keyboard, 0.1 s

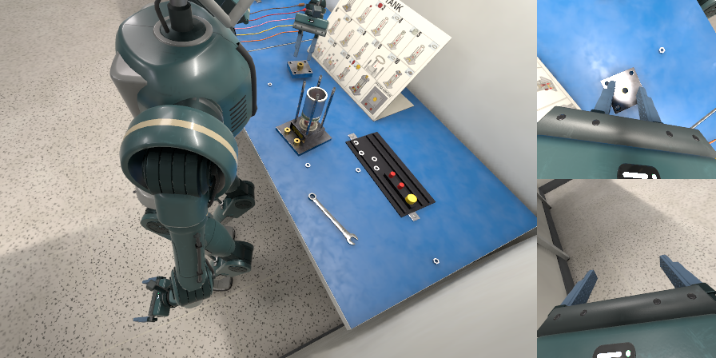R -344 1090 187, -82 57 1, 1 0 100, 110. L 172 594 916, -17 87 -47, -93 2 36, 38. Base. Camera 1568, 7 84 55, 100 -9 0

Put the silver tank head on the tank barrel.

L> d1
